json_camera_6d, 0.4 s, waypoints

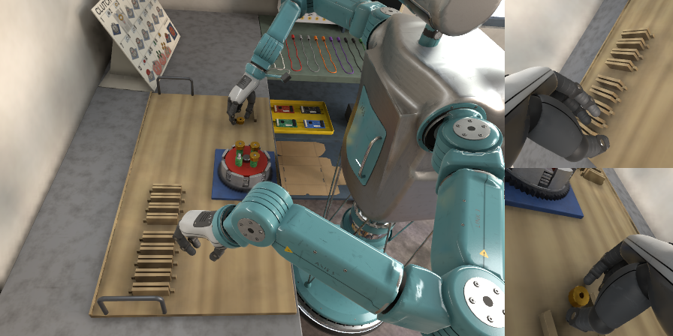R -38 -156 1084, -8 69 72, -76 42 -49, 23, tips 15 21 124, 16 73 125, 6 43 74. L -91 154 645, -8 70 71, 91 34 -23, 25, tips 15 -27 124, 24 -67 125, 6 -67 125. Base. Camera 1552, 8 -69 -72
{"right": {"position": [-0.038, -0.156, 1.084], "rotation": [0.641, 0.586, -0.496, -0.764, 0.423, -0.487], "gripper": 0.023, "thumb": [0.015, 0.021, 0.124], "index": [0.016, 0.073, 0.125], "middle": [0.006, 0.043, 0.074]}, "left": {"position": [-0.091, 0.154, 0.645], "rotation": [0.403, -0.627, 0.666, 0.912, 0.339, -0.232], "gripper": 0.025, "thumb": [0.015, -0.027, 0.124], "index": [0.024, -0.067, 0.125], "middle": [0.006, -0.067, 0.125]}, "base": [0.000, 0.000, 0.000]}

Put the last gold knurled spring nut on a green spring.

{"right": {"position": [-0.037, -0.155, 1.085], "rotation": [0.641, 0.586, -0.496, -0.764, 0.423, -0.487], "gripper": 0.017, "thumb": [0.015, 0.025, 0.124], "index": [0.016, 0.070, 0.125], "middle": [0.006, 0.043, 0.075]}, "left": {"position": [-0.091, 0.154, 0.645], "rotation": [0.404, -0.627, 0.666, 0.911, 0.340, -0.232], "gripper": 0.026, "thumb": [0.015, -0.026, 0.124], "index": [0.024, -0.067, 0.125], "middle": [0.006, -0.066, 0.125]}, "base": [0.000, 0.000, 0.000]}
